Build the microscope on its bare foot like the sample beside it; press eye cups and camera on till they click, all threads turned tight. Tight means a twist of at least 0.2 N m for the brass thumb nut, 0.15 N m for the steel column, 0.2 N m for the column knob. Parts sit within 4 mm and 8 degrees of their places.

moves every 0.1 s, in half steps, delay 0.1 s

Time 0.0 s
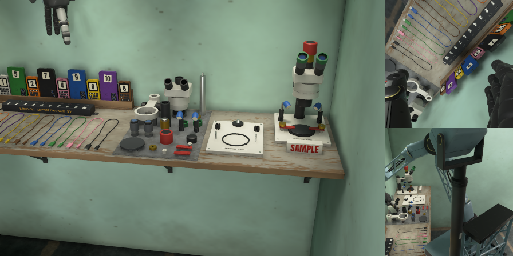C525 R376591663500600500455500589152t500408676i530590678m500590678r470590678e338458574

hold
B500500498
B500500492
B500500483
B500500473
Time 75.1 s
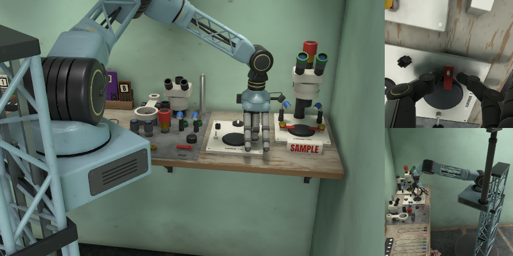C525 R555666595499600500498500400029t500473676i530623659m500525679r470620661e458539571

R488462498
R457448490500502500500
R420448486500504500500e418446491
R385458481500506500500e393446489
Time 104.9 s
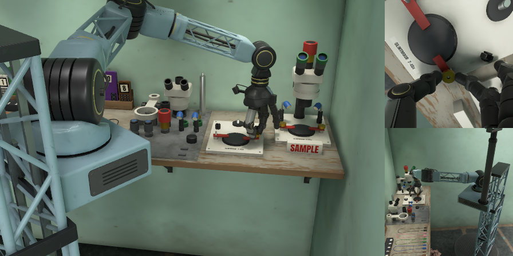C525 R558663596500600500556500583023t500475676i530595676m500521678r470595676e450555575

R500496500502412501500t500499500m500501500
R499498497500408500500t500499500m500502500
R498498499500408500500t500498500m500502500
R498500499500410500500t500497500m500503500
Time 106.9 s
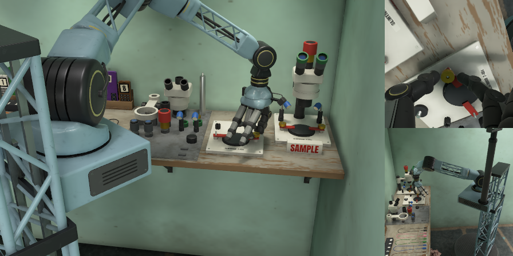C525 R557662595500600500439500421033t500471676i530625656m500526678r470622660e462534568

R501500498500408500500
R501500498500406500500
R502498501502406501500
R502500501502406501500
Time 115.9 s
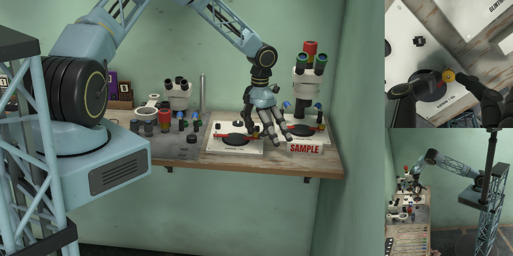C525 R558663595500600500548500412025t500473676i530624657m500522678r470624657e471524562

R498502499500594500500t500511496i500492507m500486494r500492507
R500500500500594500500
R498500499498594499500t500510497i500492506m500488496r500492506
R498498499498594499500i500492506r500492506
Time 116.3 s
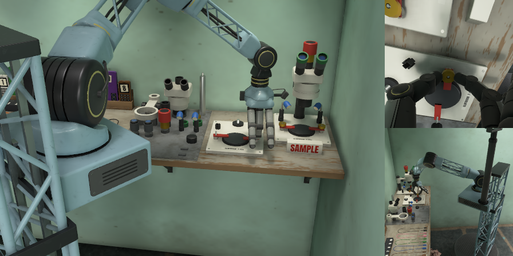C525 R558663595500600500484500401021t500476675i530618663m500520677r470618663e466529566

R498498499500592500500i500492505r500492506
R500500500500592500500i500492505r500492505
R500500500500592500500i500492505r500495504
R500500500498592499500i500492505
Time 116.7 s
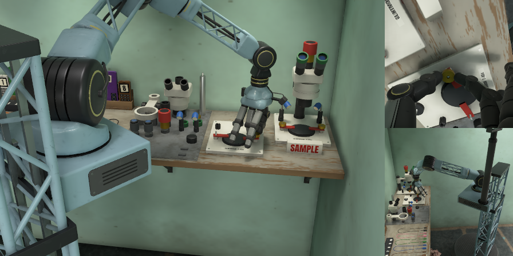C525 R557663595500600500433500425021t500476675i530608669m500520677r470609669e462533568

R498498499500592500500i500493504r500497502
R500500500500590500500i500496502r500498501
R498500499500590500500
R500500500499590502500i500498501r500499500
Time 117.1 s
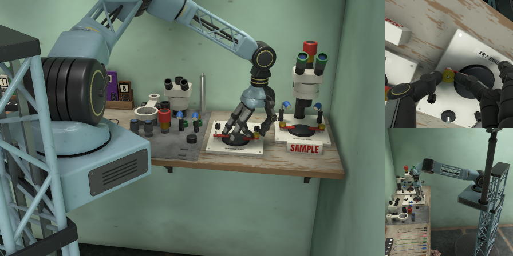C525 R557663596500600500402500480021t500476675i530600674m500520677r470605672e459538570

R498500499500590500500i500498501r500498501
R500498500500588500500r500497502
R500498500500590500500r500496502
R500500500499590502500
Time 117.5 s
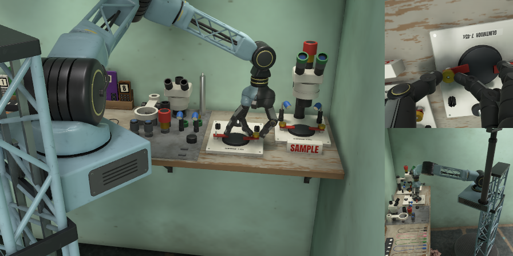C525 R558663596500600500412500548021t500476675i530598675m500520677r470602673e455544572

R500500500499590502500i500499500r500499500
R500498500500590500500r500498500
R500500500500590500500i500498500r500498501
R500500500500590500500i500497501r500496502
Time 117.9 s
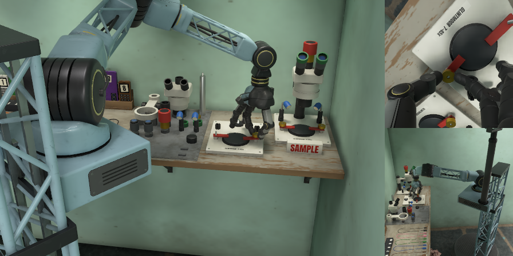C525 R558663596500600500458500591021t500476675i530597675m500520677r470599675e454548573

R500498500500590500500e487524506
R500498500500590500500
R500500500500588500500
R500500500500588500500
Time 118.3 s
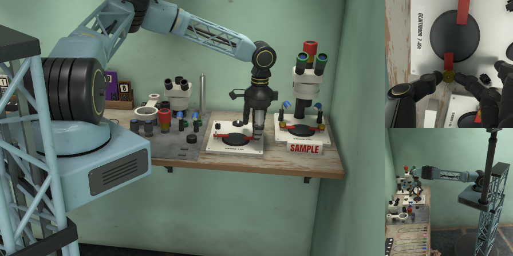C525 R558663596500600500519500598021t500476675i530594676m500520677r470596676e452552574

R500498500500586500500
R500498500500560500500
hold
hold
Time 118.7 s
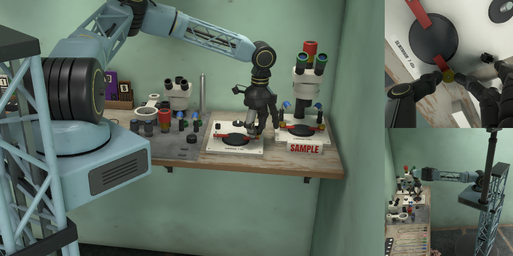C525 R558663596500600500563500577021t500476675i530594676m500520677r470596676e451554575

hold
R500500500500498500500t500505499m500493498
R500500500500492500500t500501500m500499500
R499498502500462500500t500499500m500501500e512478496
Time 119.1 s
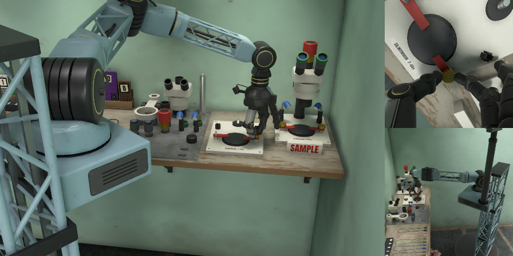C525 R558663596500600500562500579022t500475676i530594676m500521678r470596676e451554575

R497498501500430500500
R500498500500412500500t500499500m500501500
R501498498500410500500
R500498500500410500500t500498499m500502499
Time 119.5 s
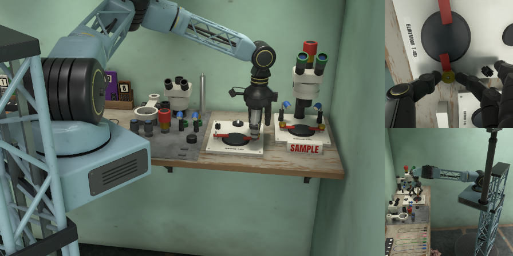C525 R558662596500600500520500598026t500473676i530594676m500522678r470596676e453550574

R498500499500410500500t500498499
R498500499500410500500i500502499m500502500r500502499
R501500498500410500500t500499500i500515492m500502500r500515492
R501500498500410500500i500517491m500502501r500517490
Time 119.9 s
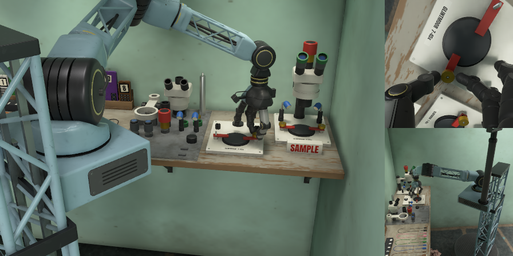C525 R557663596500600500452500587030t500472675i530598675m500524677r470600674e455545572

R500498500500410500500t500500501i500516490r500516490
R498500499500410500500i500515489r500513490
R501500498500410500500i500513490m500501500r500512490
R501498498500410500500r500509493
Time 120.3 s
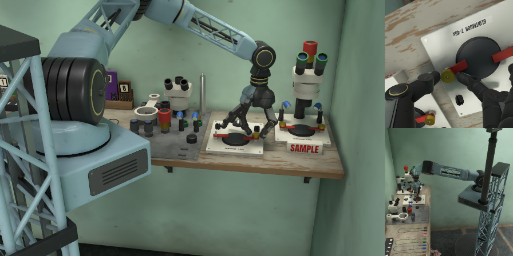C525 R557663596500600500413500549031t500471676i530616663m500526678r470617663e457541571

R500498500500410500500i500505496r500506495
R498500499500408500500i500503498
R501500498502408501500
R501500498502408501500r500503497
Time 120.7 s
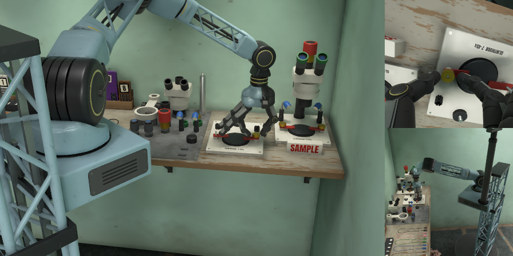C525 R557663595500600500402500479032t500472676i530625657m500527678r470622660e461535569

R501498498500408500500
R500498500500406500500e514480490
R501500498500406500500
R501500498500406500500
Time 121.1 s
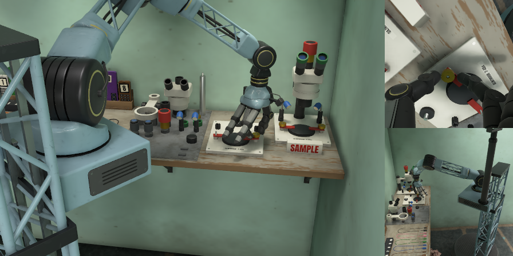C525 R557663595500600500435500424032t500472676i530625657m500527678r470622659e465530567

R500498500500406500500
R500498500500406500500
R502498501500406500500
R501500498500404500500
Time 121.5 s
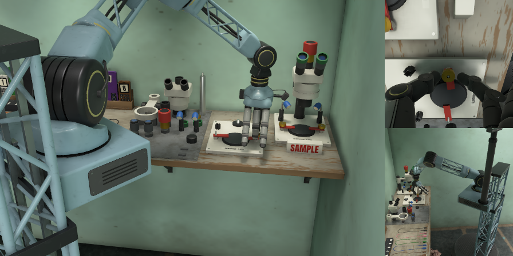C525 R558663595500600499495499400032t500472676i530625657m500527678r470622659e470525563

R502500501502402501500
R500502500501402503500
R503502499500412500500
R500500500500446500500
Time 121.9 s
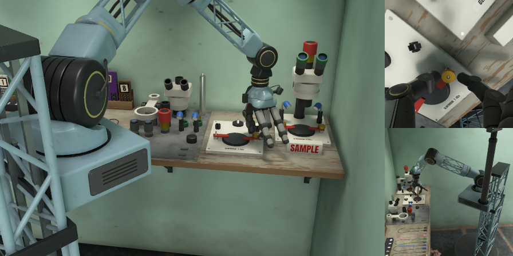C525 R558663595500600499558500419032t500472676i530625657m500527678r470622659e476520559

R497498501500478500500
R498500499
hold
hold
hold
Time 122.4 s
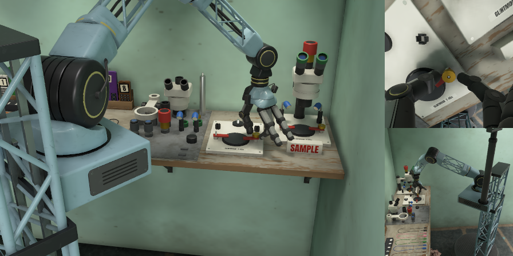C525 R558663595500600499566500425032t500472676i530625657m500527678r470622659e477520559

R500500500500502500500t500502500m500498500r500502498
R500500500500504500500t500505500m500495500
R500500500500506500500t500505500
R500500500500514500500t500505500m500495500
R500500500500544500500t500501500m500495500
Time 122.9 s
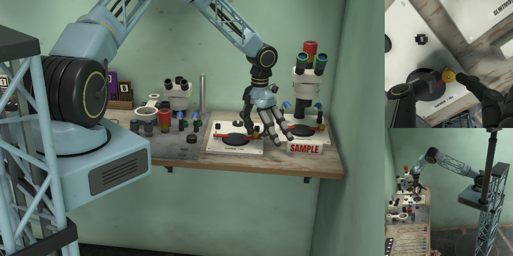C525 R558663595500600499563500423025t500475676i530625657m500523678r470622660e476520559

R501500498500574500500t500503498m500495498
R501500498500594500500t500507497i500496503m500490496r500499501e463532525
R500500500500598500500t500511496i500492507m500486494r500495504
R500500500498598499500i500492506m500487495r500492506
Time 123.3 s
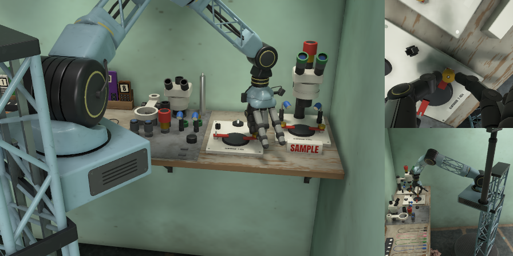C525 R558663595500600500525500403023t500475676i530624658m500521678r470621660e472523562

R500498500498594499500i500492506r500491506
R500498500500594500500i500492506r500492506
R498498499500594500500i500492505r500492505
R498498499500594500500i500492505r500492505
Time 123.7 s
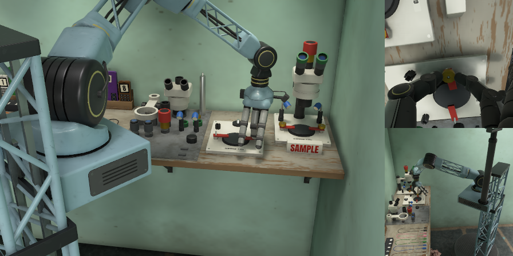C525 R558663595500600500460500409021t500476676i530614666m500521678r470611668e466529566

R500498500498592499500i500492505r500495503
R498498499498592499500i500492505r500494503
R498500499498594499500i500492504
R498498499500592500500
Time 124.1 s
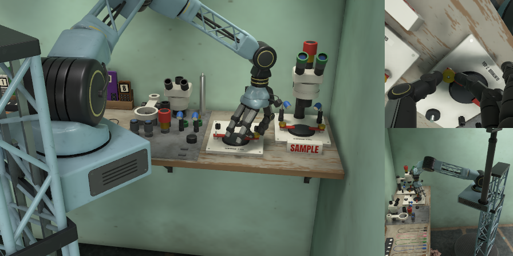C525 R558663596500600500412500452021t500476676i530604672m500521678r470604672e461535569

R500498500500590500500i500496502r500496502
R498498499500590500500i500496502r500496502
R500498500500590500500
R498498499500590500500
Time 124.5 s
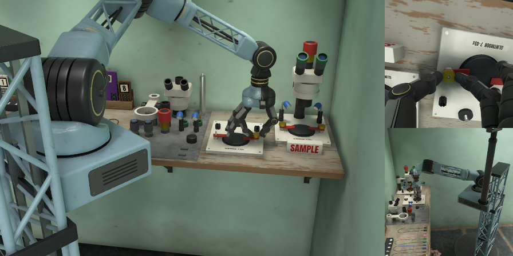C525 R558663596500600500402500522021t500476676i530596676m500521677r470598675e457541571

R500498500500590500500r500498501
R500498500500590500500
R500498500499590502500
R500498500499590502500
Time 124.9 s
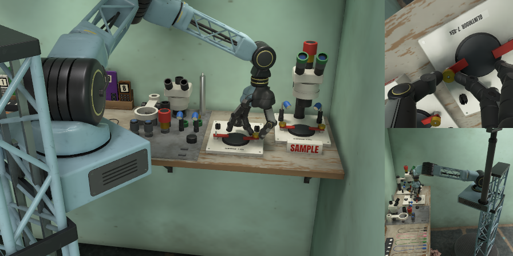C525 R558663596500600500434500575021t500476676i530595676m500521678r470596676e455545573

R500498500500590500500
R499498502500590500500
R499498502500590500500
R500498500500590500500
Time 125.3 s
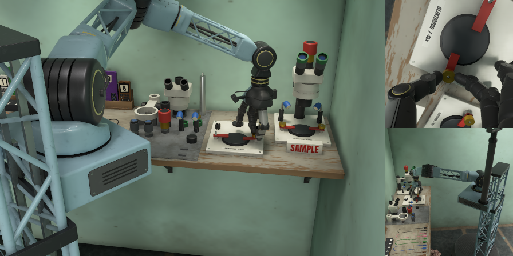C525 R558663596500600500483500598021t500476676i530595676m500521677r470596676e454548573

R500498500500590500500
R500498500500590500500
R500498500500582500500
R499498502500552500500
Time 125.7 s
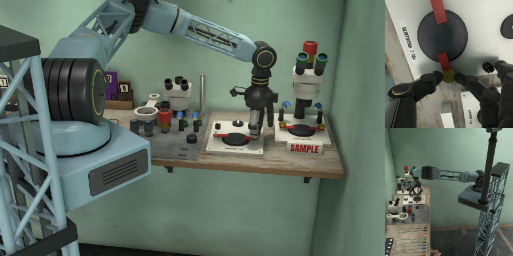C525 R558663596500600500551500586021t500476676i530595676m500521678r470596676e452552574

hold
hold
Rt500509497r500499500
Rt500504499m500494498
R500498500500490500500t500499500m500500501r500501500
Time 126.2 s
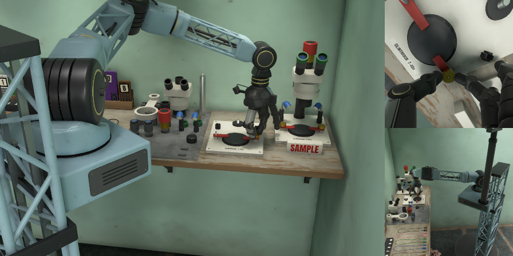C525 R558663596500600500564501577021t500476676i530595676m500521677r470595677e452553574

R499498502500460500500m500501500r500501500e506480496
R499496502500430500500
R500496500502412501500t500499499m500501499
R501498498502410501500t500499500m500502500
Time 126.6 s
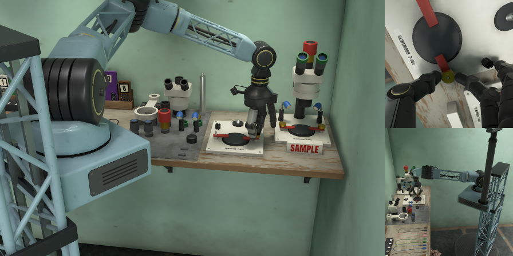C525 R558662596500600499536501593024t500474676i530595676m500522678r470596676e453549573

R501500498500410500500t500497500m500503500
R500500500500410500500
R500500500500408500500i500502499m500502500r500502499
R498500499500408500500i500515491r500515491
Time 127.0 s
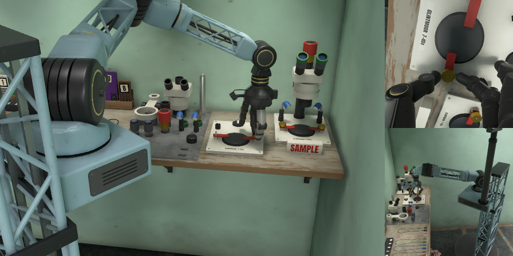C525 R558662596500600500481500598029t500472676i530595676m500524678r470596676e455546573

R498498499501410498500i500517491m500501500r500517490
R499500497500410500500i500516490m500501500r500516490
R501500498500410500500i500515489r500515489
R501500498502410501500i500512490r500512491
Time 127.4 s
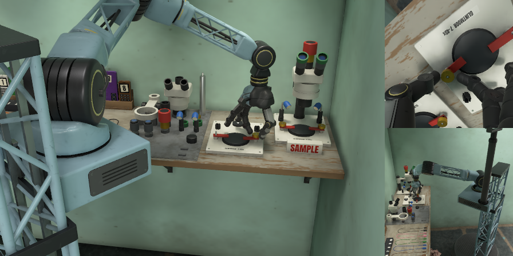C525 R557662596500600499421500562031t500471676i530612667m500526678r470613666e458540571

R498500499502410501500i500510492m500501500r500509493
R498498499500410500500
R501498498500410500500
R501500498500410500500
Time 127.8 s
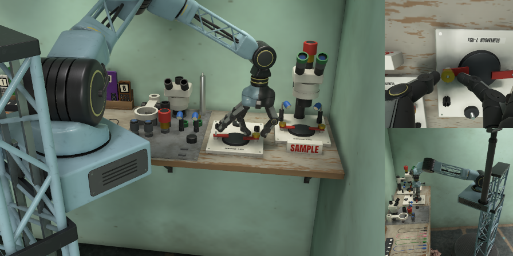C525 R557662596500600500401500511032t500471676i530624657m500526678r470624658e460536569

R501500498500408500500
R500500500500406500500
R501498498500406500500
R501498498502406501500r500500499
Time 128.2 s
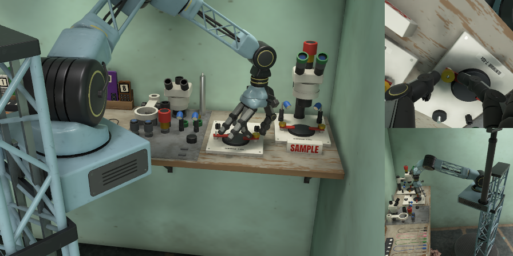C525 R557663595500600499418500442032t500471676i530625657m500527678r470624657e465530566

R503498499502406501500
R502500501500406500500r500501499
R500500500500406500500r500503497
R498500499500406500500r500503497
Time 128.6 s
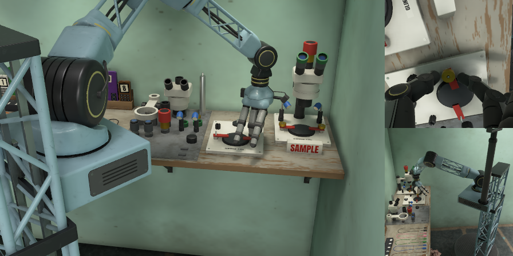C525 R558663595500600499471499404032t500471676i530625657m500527678r470621660e471524563

R503498499502404501500r500505496
R503500499500402500500r500503497
R502500501500402500500r500505496
R499502502500412500500r500504496
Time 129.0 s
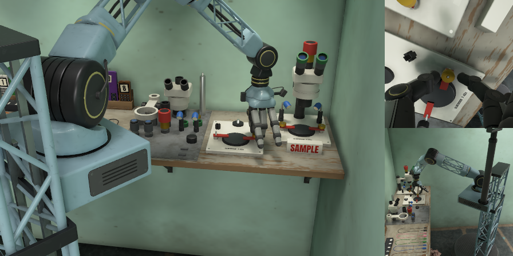C525 R558663595500600499537499407032t500471676i530625657m500527678r470621660e477520558

R500500500502444501500r500504497
Rr500501499
hold
hold
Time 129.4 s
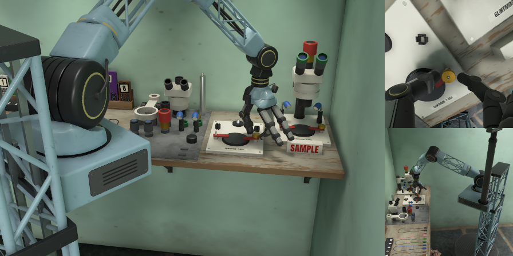C525 R558663595500600500566500425032t500471676i530625657m500527678r470626656e480518556

Rr500502498
hold
Rt500502500m500499500r500502498
R501500498498502499500t500505500m500496500
R501502498498506499500
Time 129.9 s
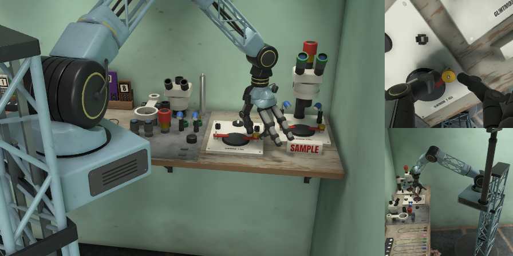C525 R558663595500600500565500424030t500473676i530625657m500526678r470622659e479518557

R500500500500508500500t500505500m500496500
R501500498500518500500t500499500m500496500
R501500498500548500500t500501500m500499500
R501502498498580499500t500505498i500498502m500495498r500502498
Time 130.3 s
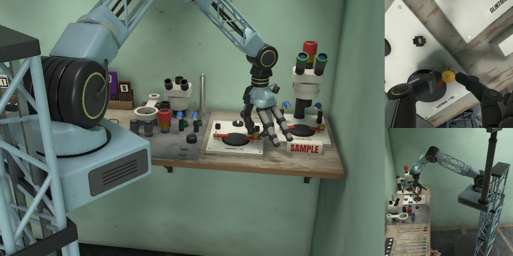C525 R558663595500600499552500415026t500473676i530625657m500522678r470622660e478519558

R500500500498598499500t500510497i500493506m500490496r500498502e457534531
R500500500500600500500t500511496i500493506m500487495r500494505
R500500500501598498500i500492506r500492506
R499500497501594498500t500510497i500492506m500488496r500491506
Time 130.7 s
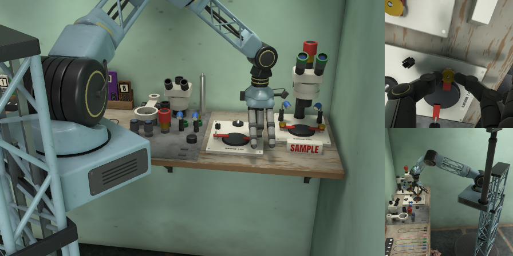C525 R558663595500600500486500401021t500476675i530618663m500520677r470616664e470525563

R498500499498592499500i500492506r500493505
R500500500498592499500i500492505r500492505
R500500500500594500500i500492505r500492505
R501498498500594500500i500492505
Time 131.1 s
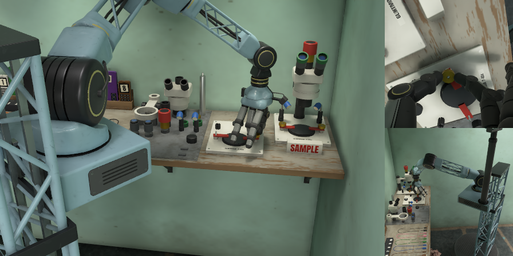C525 R558663595500600499429500429021t500476676i530607670m500520677r470606671e465531567

R500500500500594500500i500492505r500494503
R500500500498592499500i500493504
R498500499498592499500t500509497r500496502
R500500500500590500500r500496502
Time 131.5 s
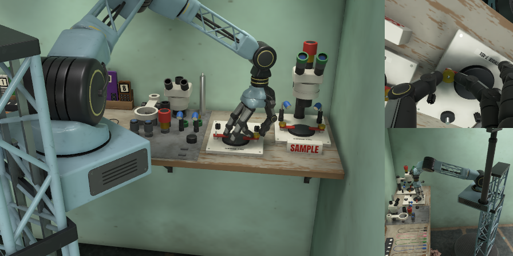C525 R557663595500600499401500487021t500476676i530599675m500520677r470600674e461536569

R500500500501590498500
R500500500500590500500i500498501r500497501
R500500500500590500500
R500500500500590500500r500497501
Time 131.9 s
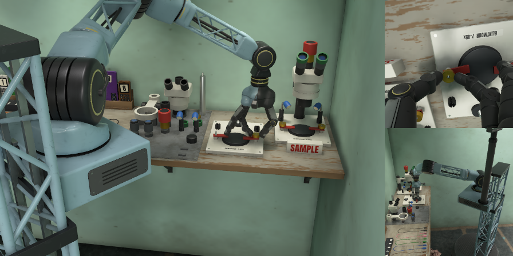C525 R558663596500600499412500548021t500476676i530598675m500520677r470596676e458541571

R500498500500590500500
R500500500500590500500
R500500500500590500500
R500500500498590499500
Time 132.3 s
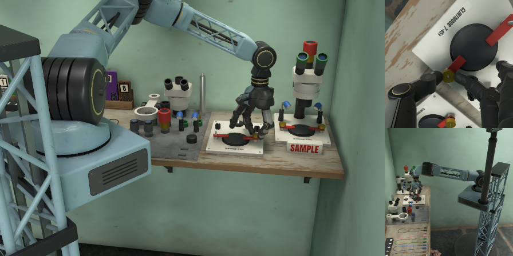C525 R558663596500600500457500590021t500476676i530597676m500520677r470595676e455545573

R502498501498590499500
R500500500500588500500
R501498498501588498500
R503498499500590500500
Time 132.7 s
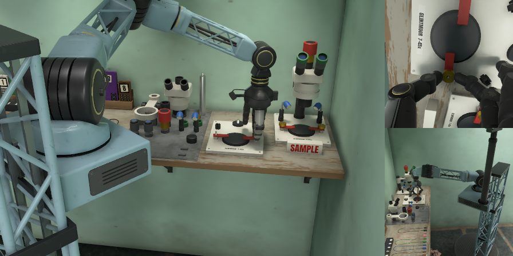C525 R558663596500600499518500598021t500476676i530597676m500520677r470594676e453549574

R503500499500590500500
R503500499500578500500
R500498500500546500500
hold
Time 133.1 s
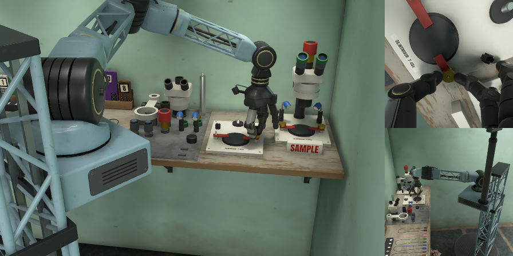C525 R558663596500600499564501577021t500476676i530597676m500520677r470594676e452552574

hold
Rt500508497i500499500m500489496
R500500500500492500500t500503499m500495499
R500498500500462500500t500499500i500501500m500501500e506482496
